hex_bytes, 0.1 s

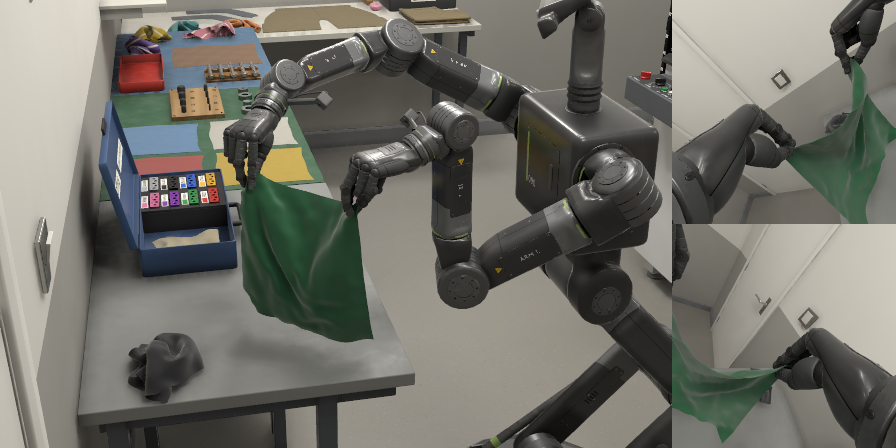R -164 640 1496, -16 91 -38, -37 -41 -83, 0, tips 16 43 124, 24 52 126, 5 44 124, -10 43 56, -22 42 51. L 21 640 1377, -42 89 -19, 81 46 37, 0, tips 15 -40 125, 24 -48 125, 8 -50 127, -10 -43 56, -22 -42 51. Base. Camera 1808, 0 44 90, 100 1 0

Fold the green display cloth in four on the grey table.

800800800800800800FFF8008008008008008008008008008008008008008008007FC80380387A82483CFF7800800800800800800800800800800800800800800800800800800
